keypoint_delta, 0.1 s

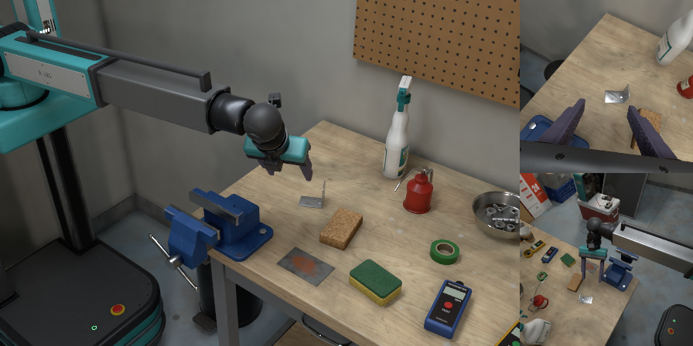R 50 801 1102, 22 82 53, 94 -4 -33, 77. Camera 944, -1 59 81, 100 2 0

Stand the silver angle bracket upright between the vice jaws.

R552508528483508484487510496
